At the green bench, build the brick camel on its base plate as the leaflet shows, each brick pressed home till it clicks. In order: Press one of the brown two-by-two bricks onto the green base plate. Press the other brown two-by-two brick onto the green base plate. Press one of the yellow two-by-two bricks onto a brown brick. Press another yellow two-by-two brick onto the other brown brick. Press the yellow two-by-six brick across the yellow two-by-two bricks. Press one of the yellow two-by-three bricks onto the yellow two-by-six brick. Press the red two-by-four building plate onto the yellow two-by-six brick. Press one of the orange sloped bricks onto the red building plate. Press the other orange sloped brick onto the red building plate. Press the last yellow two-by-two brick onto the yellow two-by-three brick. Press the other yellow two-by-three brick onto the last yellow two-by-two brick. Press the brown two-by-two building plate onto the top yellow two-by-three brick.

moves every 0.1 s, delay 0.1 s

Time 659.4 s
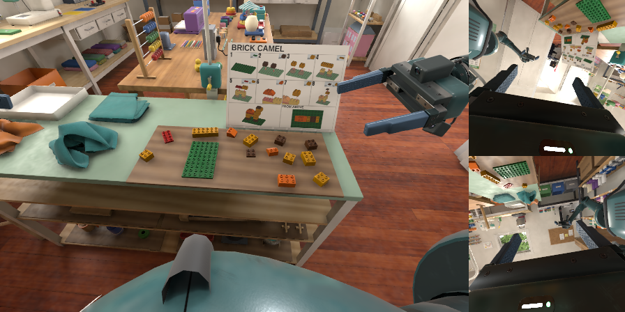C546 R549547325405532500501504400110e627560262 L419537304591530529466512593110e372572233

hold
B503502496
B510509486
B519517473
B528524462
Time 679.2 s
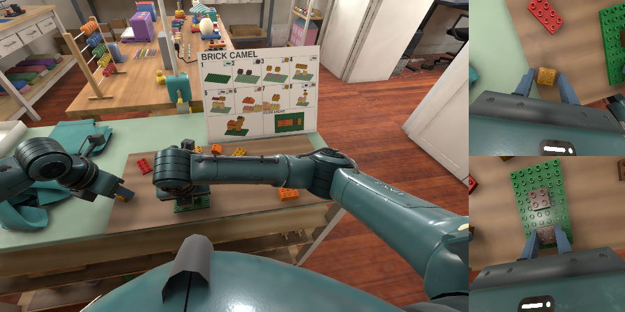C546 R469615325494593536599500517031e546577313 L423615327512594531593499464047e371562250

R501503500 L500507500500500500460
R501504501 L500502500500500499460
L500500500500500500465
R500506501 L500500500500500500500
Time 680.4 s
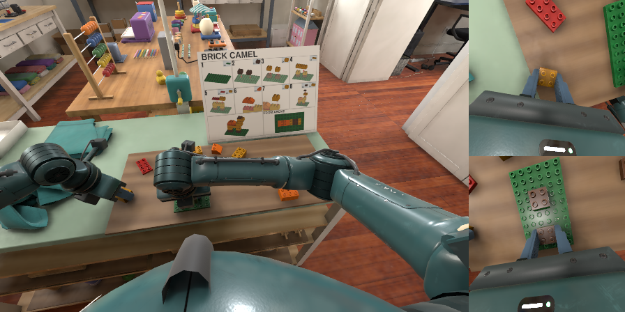C546 R469616325493593537599501517031e546578313 L423617327513594531593499464031e371563250

hold
R500502500499500500516
R500500500 L500499500
R503493500 L501492500
R508485501499502500500 L505483502500498500500
R521481503499506500500e515491506 L516478506500494500500e505497517
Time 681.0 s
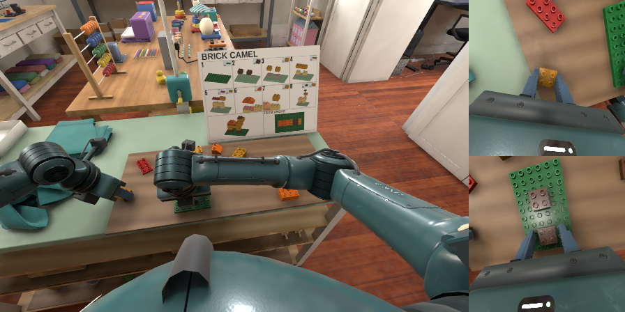C546 R470615325493593536599501517047e547578313 L423616327513594531593499464031e371563249

R536483504499510500500e528482511 L530478509500490500500
R547489506499513500500e540473513 L541483512500486500500
R553494507499514499500e546471510 L547489514499484500500
R556497507499515499500e548480502 L550492515499483500500
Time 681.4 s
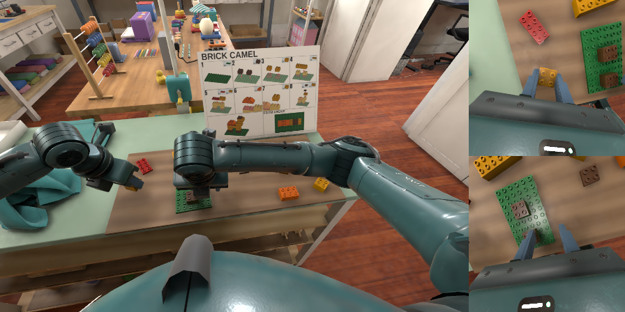C546 R483609326498594535600501504047e558571317 L434607330508594532597499477031e376564260

R555498506499515500500e547491494 L550494515500482500500
R555498506499515500500e547495489 L549495514501483500500
R556498506498515500500 L546496513500484500500
R556498506498515500500 L537499510500487500500
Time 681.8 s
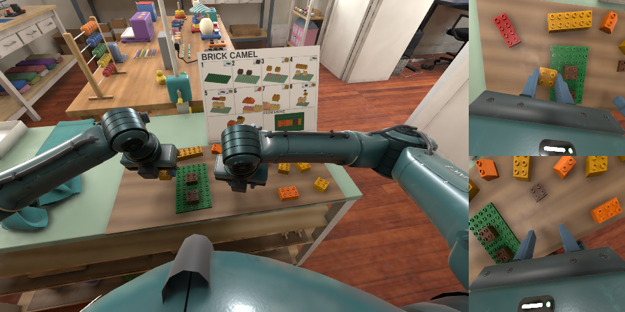C546 R507607329505594534598501482047e578565315 L455604336500595532600499502031e393569280

R555497506499515499500 L526503507500491500500
R555497506499515499500 L514506504500495500500
R554498506499515500500 L505507501
R554498506499515500500e540484472 L500506500
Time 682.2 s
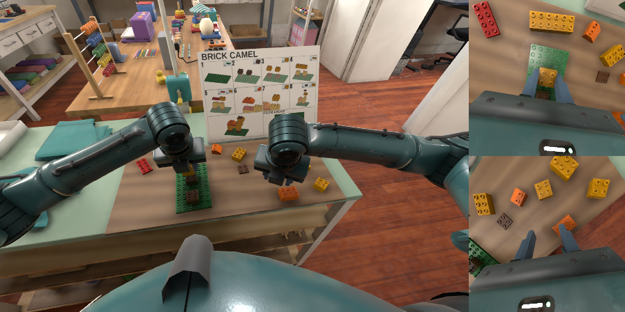C546 R530606332512595530592500461047e598562306 L467605340495595532599500517031e406571288

R553498506499515500500 L499504500
R550501506499514500500
R545505504499512500500 L500501500
R531510503500508500500
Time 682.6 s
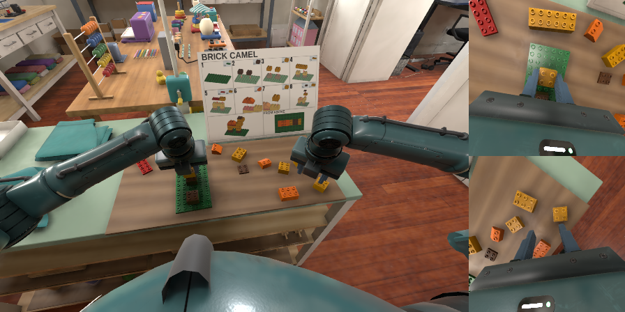C546 R553606334518595525581500442047e613556293 L467607340495595532599500517031e406572287

R518514502500505500500
R507510501
hold
hold
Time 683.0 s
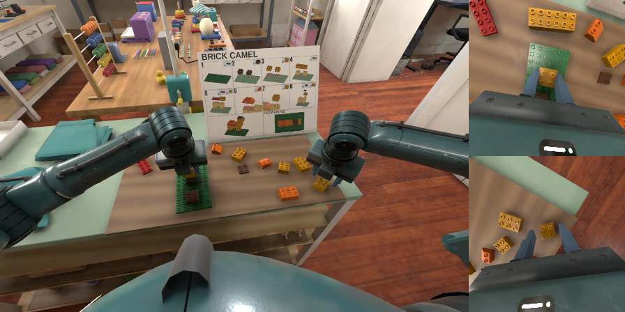C546 R562610335520595523576500435047e618554287 L467607340495595532599500517031e406572287

hold
R500509500500501500500 L501505500500498500500
R501518500500502500500 L501509499
R501521500 L501509499500498500500
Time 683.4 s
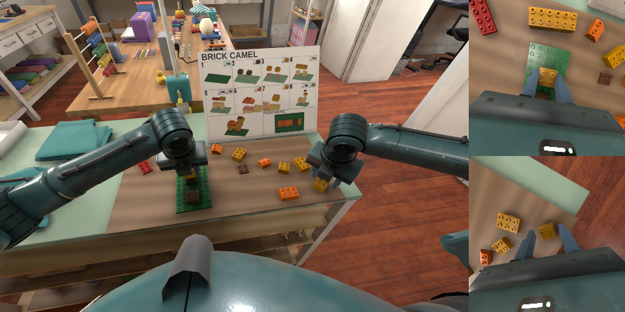C546 R562613335520595523575500434047e618555288 L467608340494595531598500519031e406572287

R500518500500500500460 L500505500
R500511500500500500460 L499503499
R500504500500500500460
R501501500500500500463 L500502498
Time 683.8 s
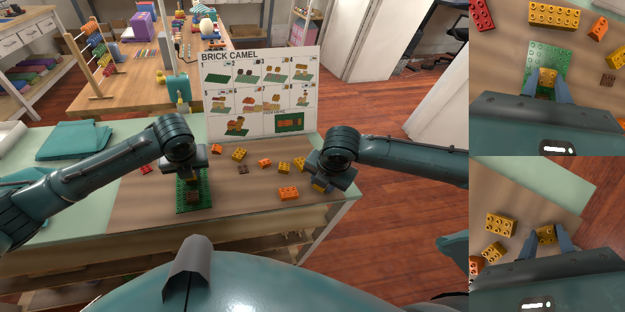C546 R562619335520595523575500434033e617557287 L467610340494595532598500520031e406574287

L502502499
L502502500
L502502501
L501503501
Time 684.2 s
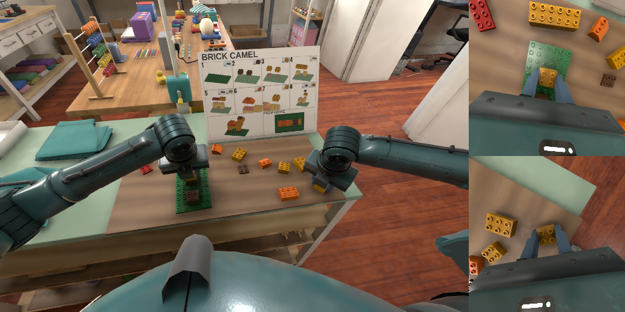C546 R563619335520595523575500434031e617557287 L467610340493595532598500520031e406574287

L501505500
L500509500
R500501500 L501513501
L501511501
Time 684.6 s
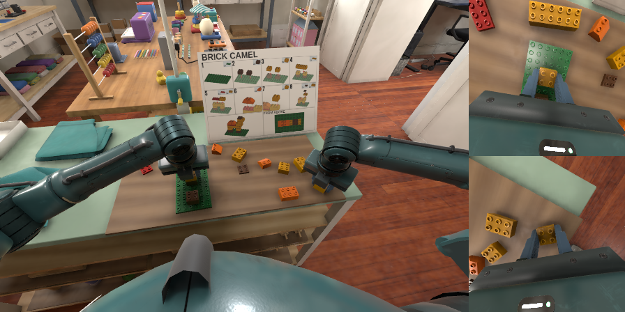C546 R563619335520595523575500434031e617557288 L467611340494594532598500520031e406574287

hold
L501506500
L501502500
hold
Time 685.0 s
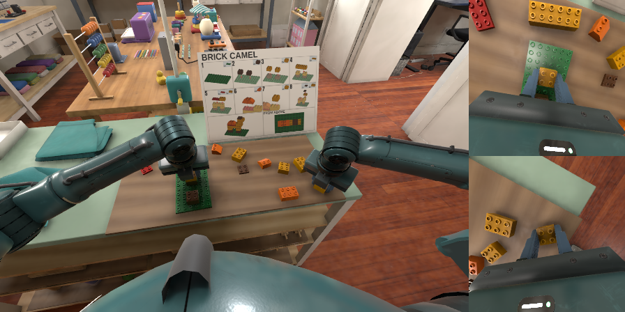C546 R563619335520595523575500434031e617557288 L467611340494594532598500520031e406574287

L501501500
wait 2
R499493501 L501501500500500500516
R495484500500499500500 L501499500500501500500
R482478499500495500500 L500492501500502499500
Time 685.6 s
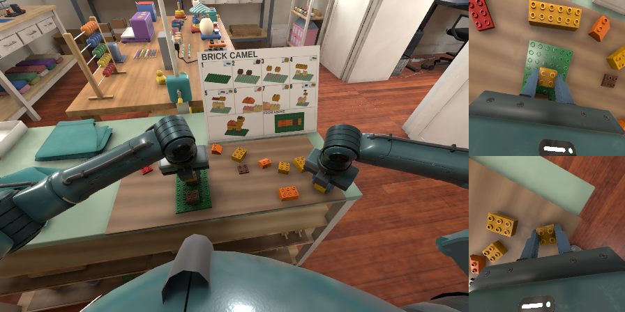C546 R562617335520595523575500434031e617557287 L467611339493594532598500520036e406574286

R468479497500491500500e485501520 L498484503500505499500
R457486496500488500500e476506527 L495482509500513500500
R450493495500486500500e470511530 L493483515501522501500
R447497494500486500500e465513530 L491487518501528500500
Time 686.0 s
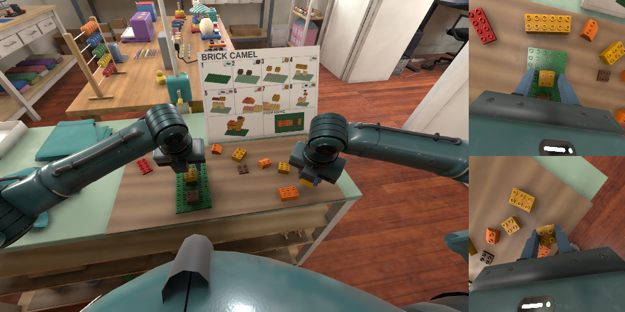C546 R548609334517595525584500445031e612558295 L466605342498594533600500506047e405571287

R446497494500485500500e461512529 L491491519501531500500
R446498494500485500500e459511527 L491494519502532499500
R446499494500485501500e458509524 L491496519502532499500
R446498494500485501500e456508521 L490496518501532500500
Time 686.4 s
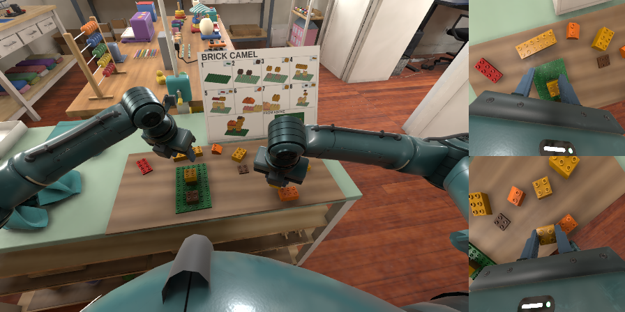C546 R525608331511595528594500465031e595563307 L462601350514594532592499461047e399566286

R446497494500485500500e455503520 L490496518501532500500
R447498494500485500500 L491497518501532499500
R447498494500485501500 L491498517501532499500
R446498494500485501500 L491500516502531499500
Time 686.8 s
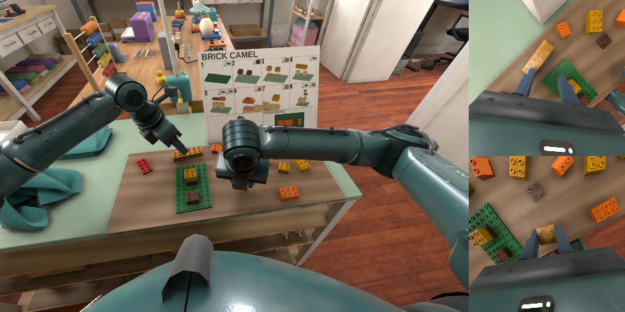C546 R502607329504595530599500486031e576565316 L458600358528593523565499424047e397563286

R446498494500485501500 L491504514501528499500
R448499494500486500500 L493510510501520499500
R452500494500487501500 L497512506501512500500
R461502495500489501500e469495501 L498509502
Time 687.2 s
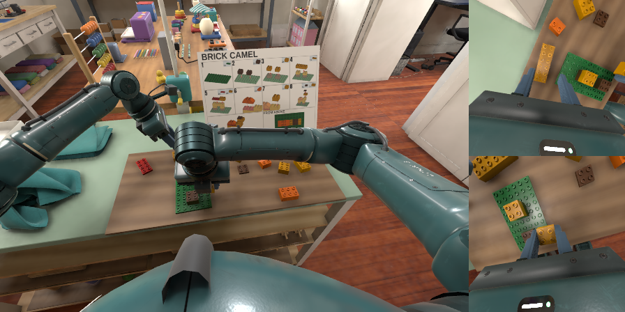C546 R479607326498595530600500507031e556565319 L455602363536592513535500406047e401561289

R472505496500492501500e478496500
R485507498501496500500e489501499 L500501500500500500500
R495507499
R500505500
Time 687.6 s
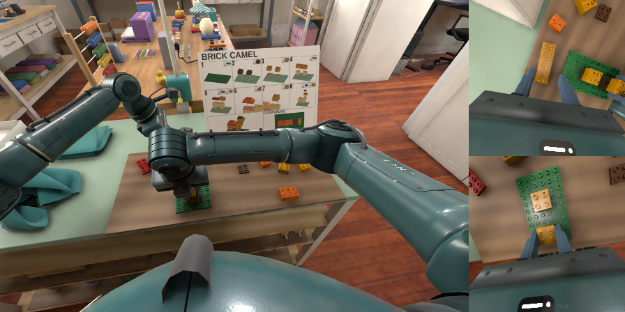C546 R469609325495595530599500517031e546564319 L455603363536592512532500405047e402562290

R501503501 L500499500
R500502500
R500501500
hold
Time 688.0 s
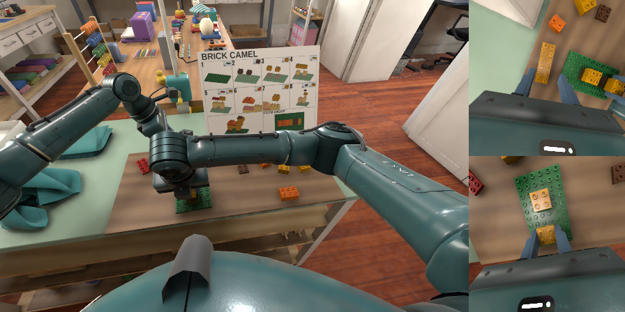C546 R469610325495595530599500517031e546565319 L455603363536592512532500405047e402562290

hold
R501501500499499500500
R502501499499498500500
R503502499499498500500
R502502499
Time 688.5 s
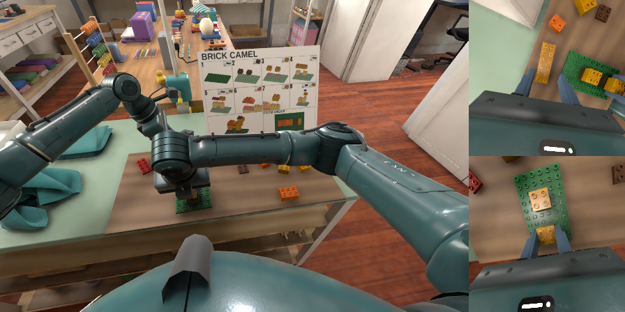C546 R470610325494595529598500519031e547565319 L455603363536592512532500405047e402562290

R502503499500499500500
R501504500
R499503500
R499503499
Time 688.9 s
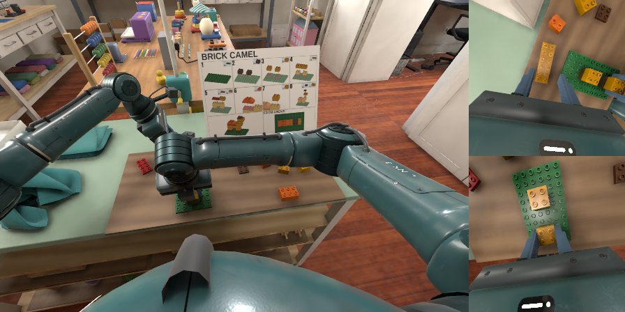C546 R470611324493595529598501520031e548566319 L455603363536592512532500405047e402562290

R500503499
R501503499
R502503500
R501504501
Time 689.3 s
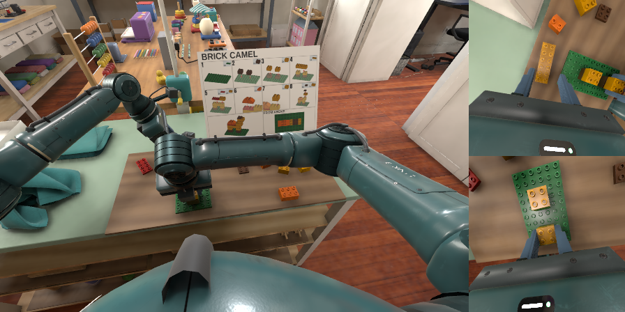C546 R470611324493595530598501520031e548566319 L455603363536592512532500405047e402562290

R500505501
R500507501
R500511501
R500513501
R500513501
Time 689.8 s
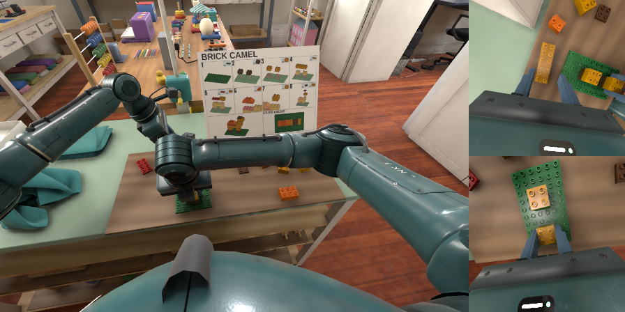C546 R470612325493595530598501520031e548566319 L455603364536592512532500405047e402562290

R500512501
R500508500
R500504500
R500503500
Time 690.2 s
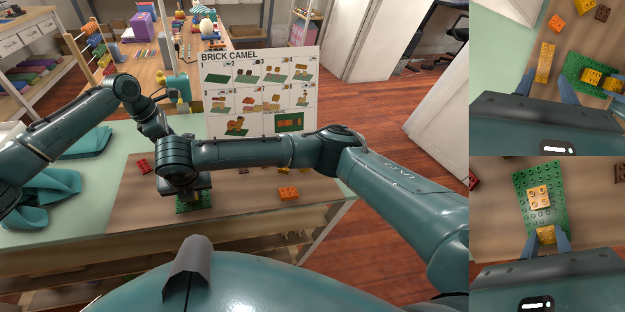C546 R470612325493595530598500520031e548566319 L455603364536592512532500405047e402562290

hold
hold
hold
R500502500499500500516 L505506503
R500500500 L511513505
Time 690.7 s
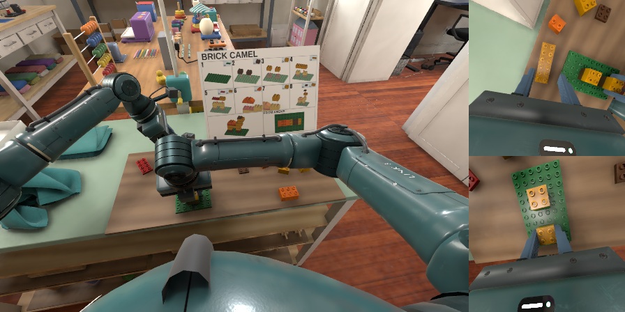C546 R470612324493595530598500520031e548566318 L455603364536592513532500405047e402562290

R501492500 L514516507500501501500
R502482501 L513515506
R509472503 L508509504
R518467507500499500500
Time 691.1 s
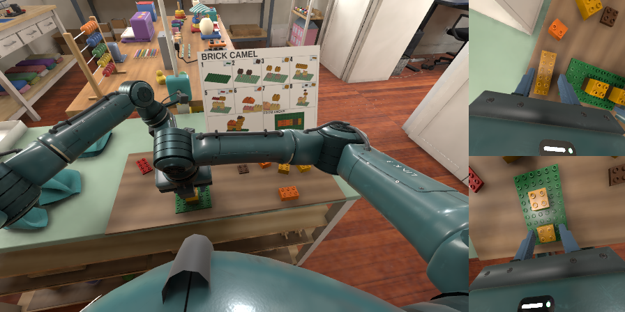C546 R471607324493595529598501520047e548565319 L460609366536593512531500405047e407564292

R532474512500498500500e531484505 L501499501500500500500
R543485515501498500500e544488502
R549494517501498500500 L500500500
R551498518500498500500
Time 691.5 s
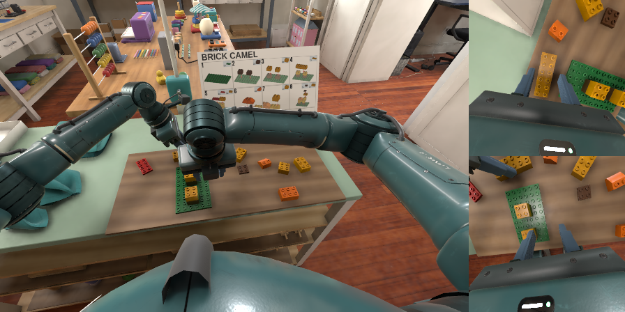C546 R486598330492595530597501522047e561559321 L461610366536593512531500405047e408564292

R551500518500498500500
R552501519500498499500
R552501519501498499500
R551500518501498500500
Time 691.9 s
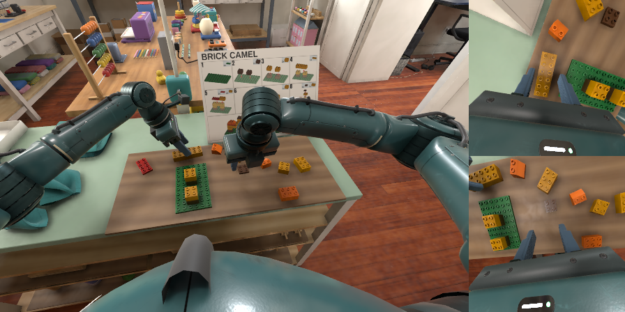C546 R508598338492595530597500526047e583558315 L461610366536593512531500405047e408564292

R552500517500497500500e545489474
R552500518500497500500e542487472
R552500519501498500500e539488470
R550502518501498500500
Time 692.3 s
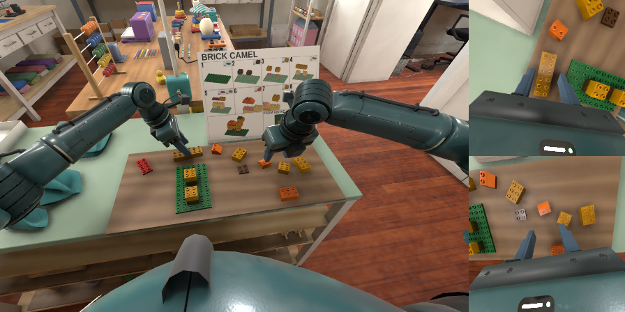C546 R530598345490595530596501530047e603554304 L461610366536593512531500405047e408564292

R548506517
R543511515500498500500
R532520512
R522526508
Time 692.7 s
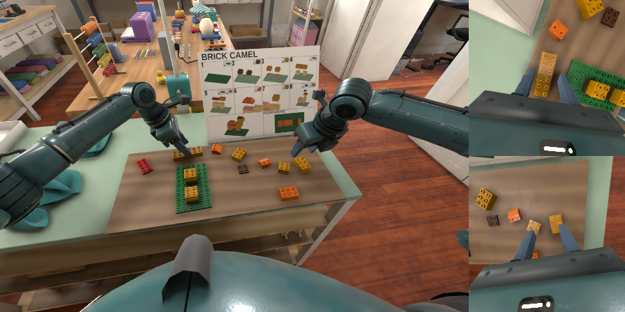C546 R549601352489595531595501532047e615551292 L461610366536593512531500405047e408564292

R512527503
R504522501
R500512500
hold
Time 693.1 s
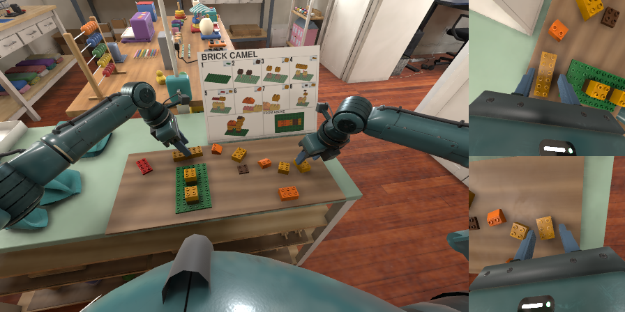C546 R553611354489595530595501532047e617553289 L461610366536593512531500405047e408564292

hold
R500500500
L500501500
L500507501500500499500
L500514502
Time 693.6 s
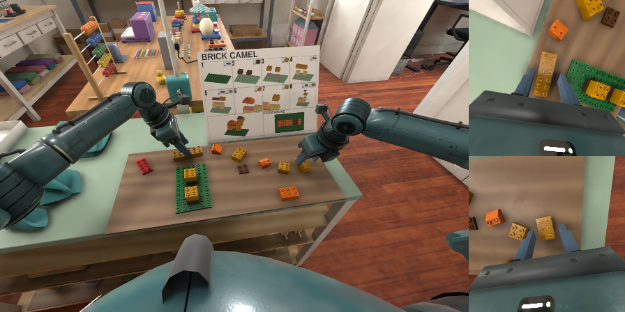C546 R553612354489595531595500532047e617553289 L461610366536593512531500405047e408564292

L500517501500500499500
L500515500
L500509500
hold
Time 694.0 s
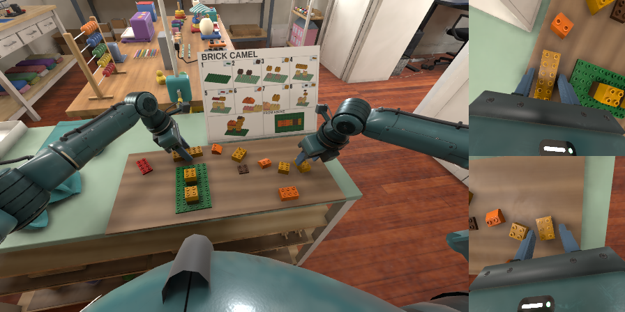C546 R553612354489595531595500532047e617553289 L461616367537592512531500405047e409567292

hold
L500500500500500500460
L500500500500500500460
L500500500500500500460
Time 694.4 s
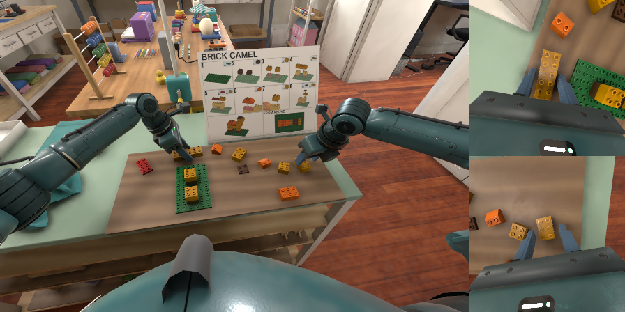C546 R553612354489595531595500532047e617553289 L461617367537592512531500405039e410567292

L500500500500500500465
hold
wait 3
L500490499500499500500
L501480497500496500500
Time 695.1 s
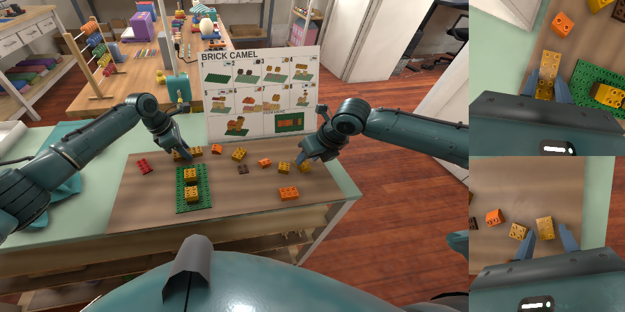C546 R553612354489595531595500532047e617553289 L461617367537592512531500405031e410567292

R500500500 L503472490500486500500e482491494
L505472481500476500500
L506478474500468500500
L507486472499465500500
